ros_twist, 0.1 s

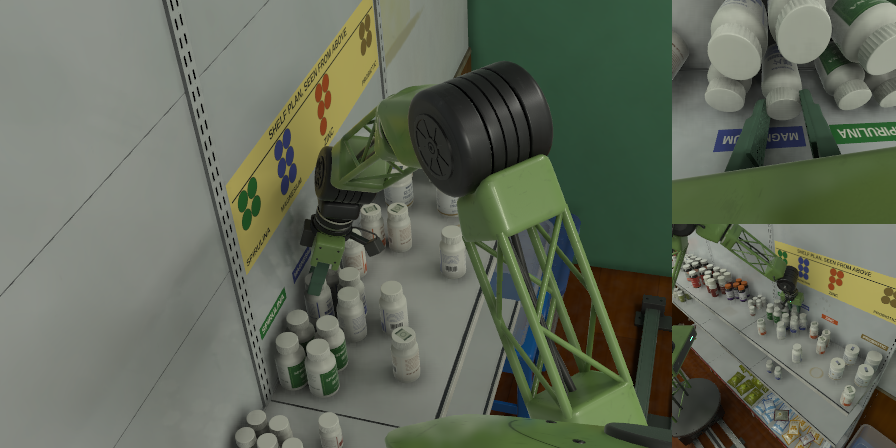R 850 139 97, 14 31 -94, -90 43 0, 36. Base. Camera -299 449 1145, 75 -24 -61, -38 -92 -11

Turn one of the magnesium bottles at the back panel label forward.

twist: {linear: {x: 0.003, y: 0.005, z: -0.035}, angular: {x: 0.00, y: 0.00, z: 0.00}}
gripper: {position: 0.028}
cmd_vel: {linear: {x: 0.000, y: 0.000}, angular: {z: 0.00}}
